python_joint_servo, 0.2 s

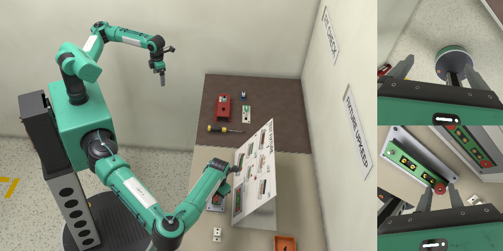R joints 79 75 -91 114 -97 81 -161, 487 -417 64, -1 0 -100, 34 -94 0, 35. L joints 96 62 -85 120 98 -98 59, 484 291 228, 0 0 -100, 0 -100 0, 110. Torso joints 623. Base. Camera 41 -1209 1437, 26 65 -71, 92 -39 -2
right.servo_j([1.380, 1.308, -1.593, 1.981, -1.697, 1.408, -2.805])
right.gripper.move(0.035)
left.servo_j([1.674, 1.082, -1.477, 2.096, 1.706, -1.705, 1.026])
left.gripper.move(0.110)
torso.move(0.623)
base.move(0.000, 0.000, 0.000)

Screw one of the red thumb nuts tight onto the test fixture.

right.servo_j([1.380, 1.307, -1.591, 1.980, -1.695, 1.409, -2.813])
